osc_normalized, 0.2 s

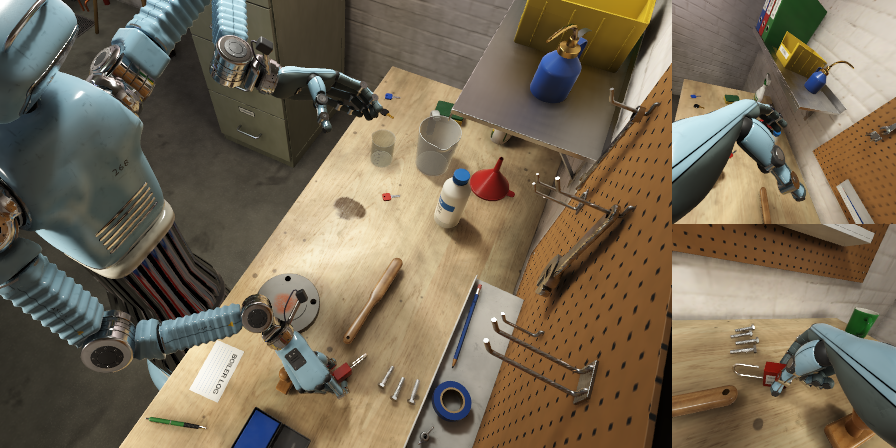R 599 -16 934, 27 42 -87, 84 -54 0, 17, tips 17 59 128, 16 115 127, 7 69 81, -10 63 71, -21 61 62. L 441 334 1363, 83 -43 -35, -35 -90 28, 108, tips 16 -23 126, 25 -155 127, 7 -155 127, -11 -156 122, -28 -156 103. Camera 729 -253 2012, -26 47 -85, 88 48 0

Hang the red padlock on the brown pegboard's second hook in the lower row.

[-0.005, -0.001, -0.003, 0.000, 0.000, 0.000, 0.81, 0.000, 0.000, 0.000, 0.000, -0.027, 0.001, 0.000, 0.000, 0.000, 0.006, 0.000, 0.003, 0.000, 0.000, 0.000, 0.000, 0.000, 0.000, 0.000, 0.000, 0.000, -1.00, 0.000, 0.000, 0.000, 0.000, 0.000, 0.000, 0.000, 0.000, 0.000, 0.000, 0.000, 0.000, 0.000, 0.000, 0.000]
